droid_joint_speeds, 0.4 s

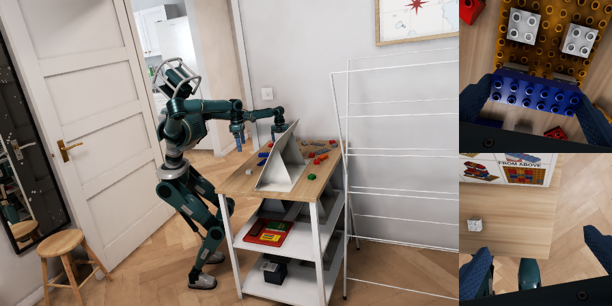R joints -35 132 42 111 -59 77 -135, 409 -255 997, 0 0 -100, 0 -100 0, 110. L joints 65 33 -57 66 64 -98 103, 574 270 814, -1 -1 -100, 98 -21 -1, 94. Torso joints 319. Base. Camera 731 -1851 1531, -22 92 -33, 97 18 -17

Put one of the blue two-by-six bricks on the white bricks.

[0.00, 0.00, 0.00, 0.00, 0.00, 0.00, 0.00, 0.00, 0.00, -0.01, 0.00, -0.02, -0.01, 0.01, 0.00, 0.23, 0.000, 0.000, 0.000, 0.000]
